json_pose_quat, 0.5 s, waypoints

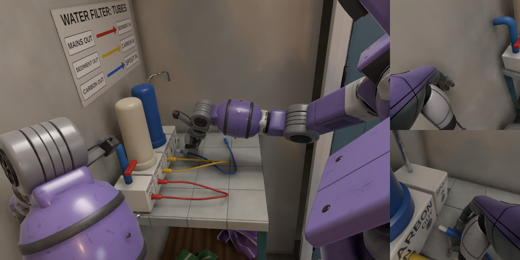R 657 -266 22, 28 36 -89, 39 -89 -24, 3, tips 18 34 106, 19 58 108, 6 44 63, -10 43 56. L 526 248 221, 0 0 -100, -100 0 0, 96, tips 15 12 123, 21 -106 124, 4 -106 125, -13 -107 122. Base. Camera 145 364 555, 51 -71 -48, -84 -54 -10
{"right": {"position": [0.657, -0.266, 0.022], "rotation": [0.158, -0.956, -0.172, -0.177], "gripper": 0.003, "thumb": [0.018, 0.034, 0.106], "index": [0.019, 0.058, 0.108], "middle": [0.006, 0.044, 0.063], "ring": [-0.010, 0.043, 0.056]}, "left": {"position": [0.526, 0.248, 0.221], "rotation": [0.000, -0.707, 0.707, 0.000], "gripper": 0.096, "thumb": [0.015, 0.012, 0.123], "index": [0.021, -0.106, 0.124], "middle": [0.004, -0.106, 0.125], "ring": [-0.013, -0.107, 0.122]}, "base": [0.000, 0.000, 0.000]}

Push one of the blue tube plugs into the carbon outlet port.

{"right": {"position": [0.669, -0.261, 0.022], "rotation": [0.158, -0.956, -0.173, -0.178], "gripper": 0.000, "thumb": [0.018, 0.037, 0.104], "index": [0.019, 0.054, 0.106], "middle": [0.006, 0.045, 0.063]}}
